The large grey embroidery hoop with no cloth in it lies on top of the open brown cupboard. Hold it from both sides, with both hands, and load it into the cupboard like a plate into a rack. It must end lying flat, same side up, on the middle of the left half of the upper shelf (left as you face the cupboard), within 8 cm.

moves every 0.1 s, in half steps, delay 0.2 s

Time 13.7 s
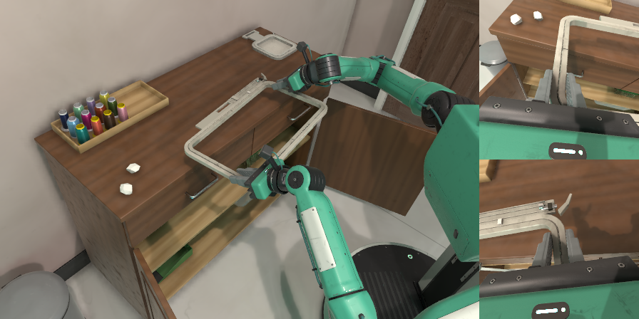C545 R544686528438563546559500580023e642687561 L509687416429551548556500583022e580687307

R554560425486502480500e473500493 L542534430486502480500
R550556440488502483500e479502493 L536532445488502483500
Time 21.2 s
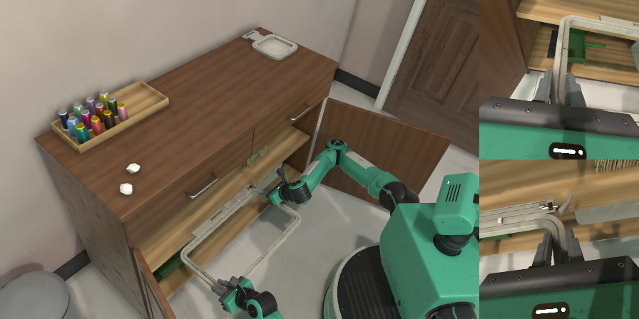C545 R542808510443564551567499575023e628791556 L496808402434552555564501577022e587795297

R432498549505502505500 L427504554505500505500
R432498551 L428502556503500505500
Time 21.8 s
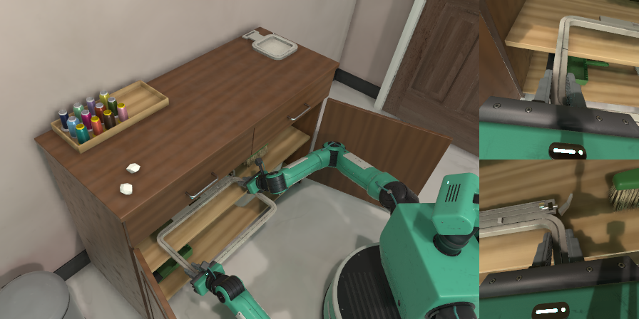C545 R519809527441560554568499574023e624792554 L472811418433547558565501576022e577792322

R449508539 L451506546
R459508531 L462506538
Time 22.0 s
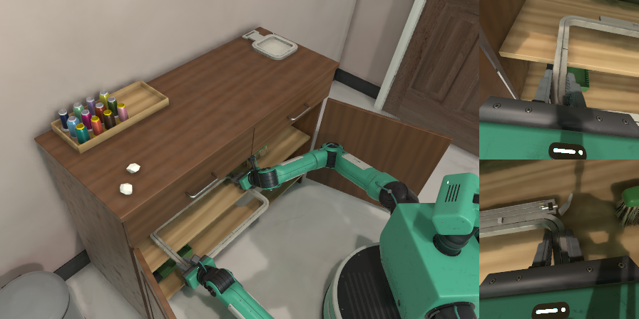C545 R512810533441560555568499574023e622792553 L464812424433547558565501576022e574789333

R469510525 L471508532
R480510515 L482510522
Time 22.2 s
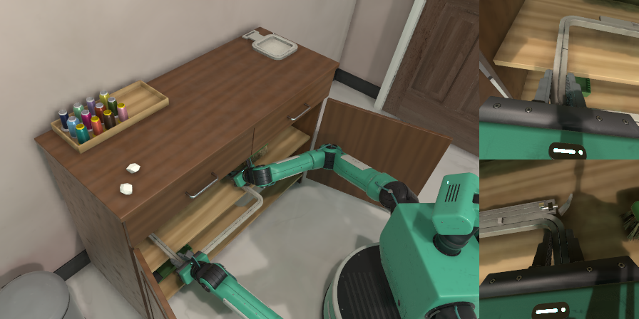C545 R507811537441560555568499574023e620793551 L459813428433547557565501576022e573787343

R488510507 L492508515
R496504501 L498504508
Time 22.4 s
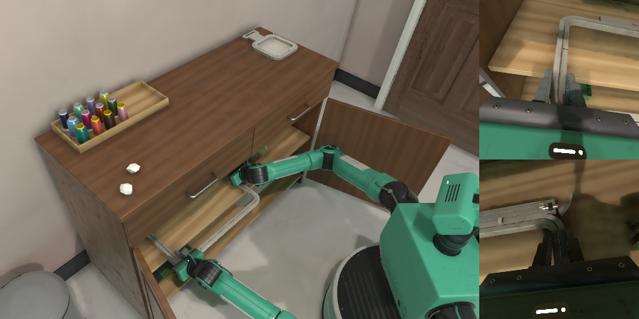C545 R504813540441560555568499574023e619794551 L456815431433547557565501576022e574786352

R500498498500500500500
hold
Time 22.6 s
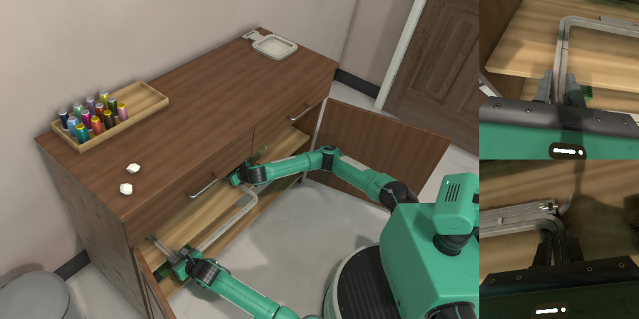C545 R503814541441560555568500574023e619794550 L455816432433547557565501576022e574785356

hold
R501498496 L503496505
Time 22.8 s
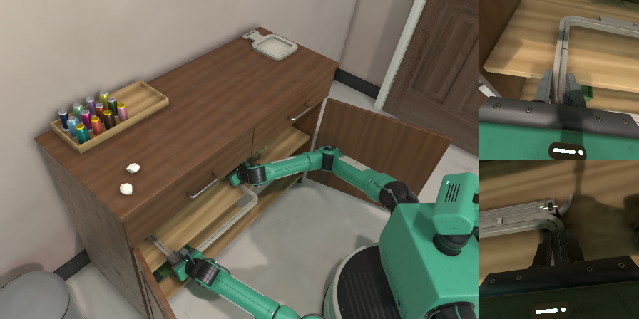C545 R503814541441560555568499574023e619795550 L455817432433547557565501576022e574785357

R501502496 L503502505
R501506496 L503506503
R501508496 L503506503
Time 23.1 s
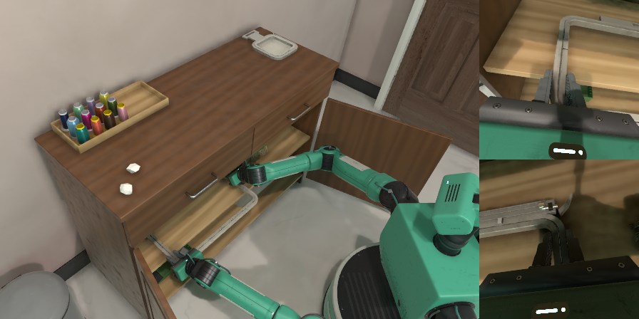C545 R503815541441560555568499574023e619795550 L455817432433547557565501576022e574785357

R501508496 L503506503
R501506496 L503508503
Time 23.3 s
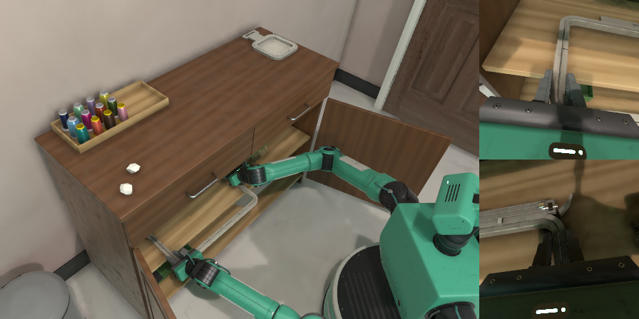C545 R503816541441560555568499574023e619795550 L455818432433547557565501576022e574786357

R501510496 L503510503
R500496498 L504498501
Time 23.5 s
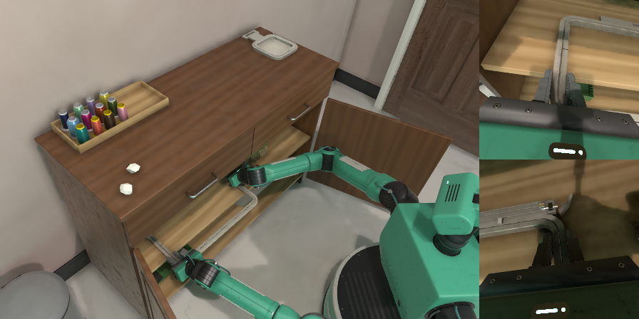C545 R503817541441560555568499574023e619795550 L455819432433547557565501576022e574786358

hold
hold
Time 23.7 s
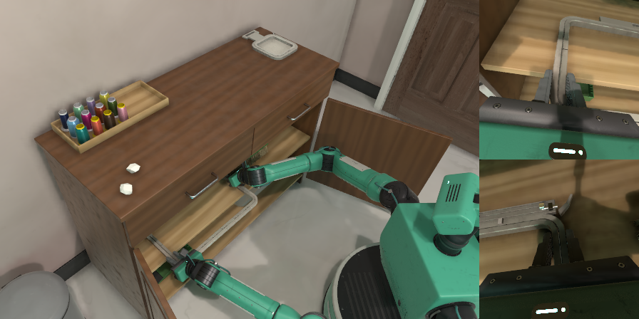C545 R503817541441559555568500574023e619795550 L455819432432547557565501576022e575786358

hold
hold
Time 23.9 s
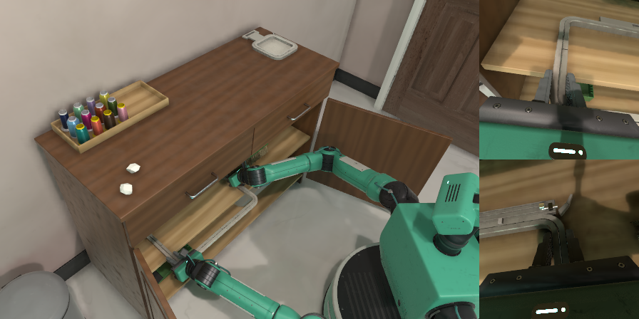C545 R503817541441559555568500574023e619795550 L455819432432547557565501576022e574786358

hold
R501496496 L503498503500500498525
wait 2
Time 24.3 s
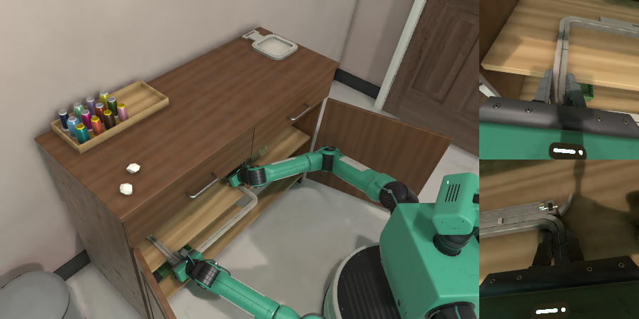C545 R503817541441559555568500574023e619795550 L455819432432547557565501576022e574786357

hold
L502492499
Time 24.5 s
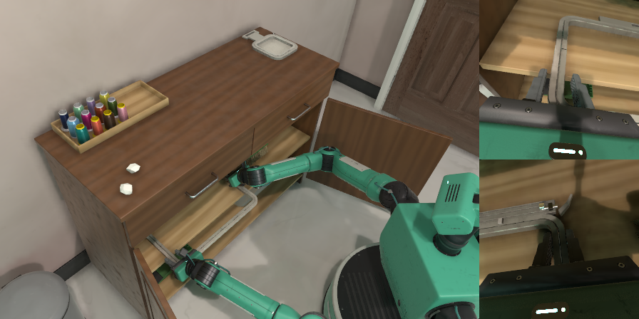C545 R503817540441559555568500574023e619795550 L455819432433547557565500576048e574786358

L502480499
L507468496
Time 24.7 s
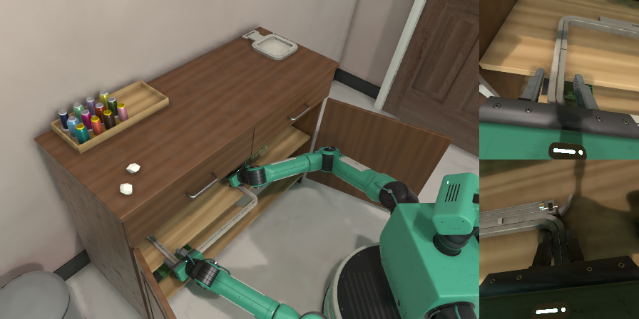C545 R503817540441559555568500574023e619795550 L455819432433547557565500576047e574786358

L513458489
R498496500 L525458475
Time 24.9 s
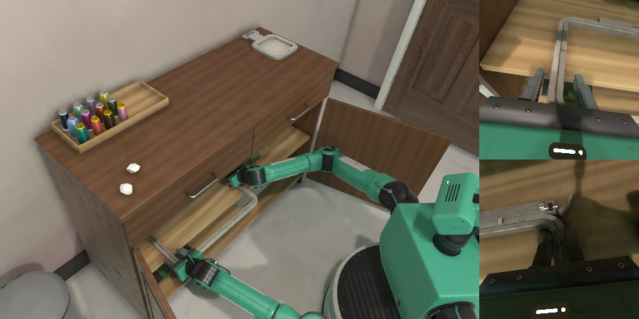C545 R503817540441559555568500574023e619795550 L455818432433547557565500576047e574785358

R487496501 L548464458
R475496502 L561476445
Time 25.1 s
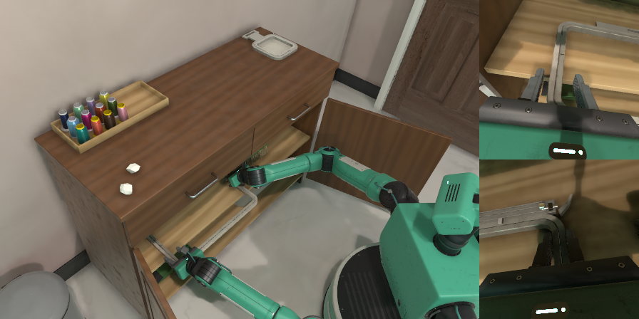C545 R503817540441559555568500574023e619795550 L456814431433547557565500576047e573784353

R462498503 L559488447
R451498506 L549494461
